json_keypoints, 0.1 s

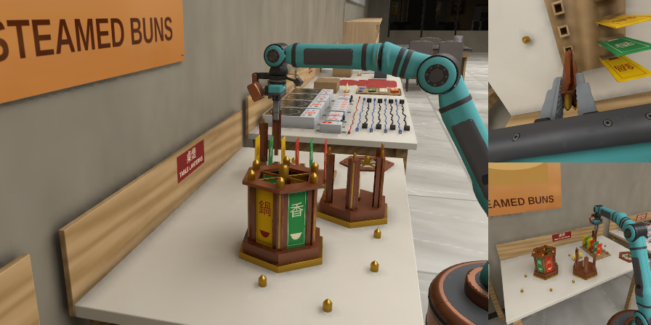R 891 -116 215, 0 0 -100, -7 100 0, 17. Camera 417 1602 580, 32 -90 -29, -94 -33 0
{"arm": {"points": [890.5, -115.9, 334.7, 891.9, -134.3, 214.7, 889.4, -97.3, 214.8]}}

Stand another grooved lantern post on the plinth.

{"arm": {"points": [888.3, -110.8, 407.3, 889.0, -120.6, 287.3, 887.7, -100.6, 287.4]}}
